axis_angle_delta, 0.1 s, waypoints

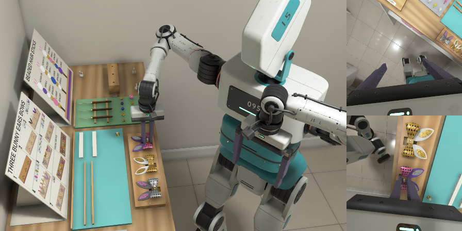R 213 -409 43, 0 0 -100, 75 -66 0, 17. L 347 136 358, 0 0 -100, 0 -100 0, 128. Base. Camera 1140 437 1235, -60 -47 -65, -64 77 4

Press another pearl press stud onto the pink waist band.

right position: 0.0 0.0 -0.4; rotation: 0.72 0.37 0.59 0.4; gripper: 2.9
left position: 0.0 0.0 0.0
base: 0.0 0.0 0.0
